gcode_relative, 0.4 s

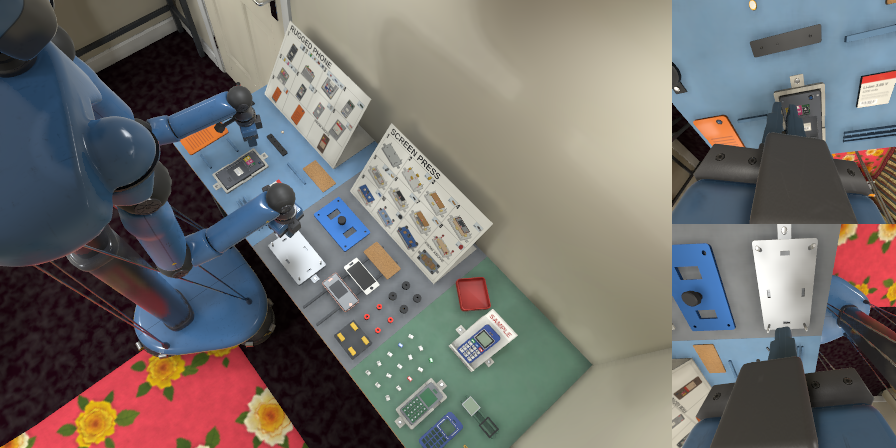R 367 -271 135, 0 0 -100, -99 -15 1, 0. L 474 101 81, 0 0 -100, -38 -93 0, 9. Base. Camera 151 -775 1407, 25 31 -92, 79 -62 0

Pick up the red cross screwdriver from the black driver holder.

T1 G91 G1 X0.0 Y0.0 Z0.0 A0.0 B0.0 C0.0 S0.4
T2 G91 G1 X-0.2 Y-0.6 Z16.5 A0.0 B0.1 C0.0 S36.5
